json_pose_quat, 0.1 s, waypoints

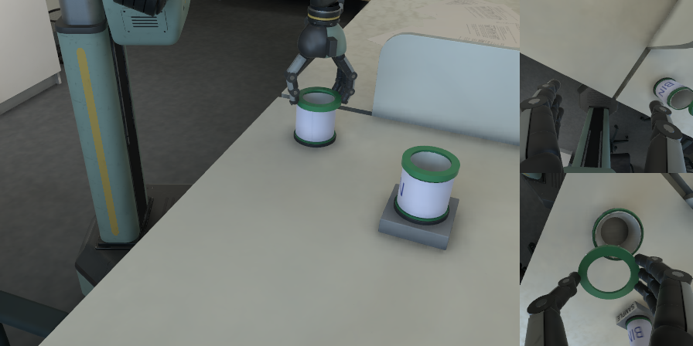R 421 -352 132, -1 -1 -100, 96 27 -2, 84, tips 0 -48 146, 23 48 147, 0 54 147, -23 49 147. L 484 -47 235, 0 0 -100, 0 -100 0, 126, tips 0 76 145, 23 -74 147, 0 -74 147, -23 -74 147. Camera 306 -1345 622, 0 82 -57, 100 0 0
{"right": {"position": [0.421, -0.352, 0.132], "rotation": [0.004, -0.603, -0.798, 0.007], "gripper": 0.084, "thumb": [0.000, -0.048, 0.146], "index": [0.023, 0.048, 0.147], "middle": [0.000, 0.054, 0.147], "ring": [-0.023, 0.049, 0.147]}, "left": {"position": [0.484, -0.047, 0.235], "rotation": [0.001, -1.000, 0.000, 0.001], "gripper": 0.126, "thumb": [0.000, 0.076, 0.145], "index": [0.023, -0.074, 0.147], "middle": [0.000, -0.074, 0.147], "ring": [-0.023, -0.074, 0.147]}}

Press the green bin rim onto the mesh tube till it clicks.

{"right": {"position": [0.425, -0.341, 0.133], "rotation": [0.005, -0.601, -0.799, 0.003], "gripper": 0.069, "thumb": [0.000, -0.018, 0.141], "index": [0.023, 0.036, 0.147], "middle": [0.000, 0.032, 0.146], "ring": [-0.023, 0.036, 0.147]}, "left": {"position": [0.483, -0.047, 0.235]}}
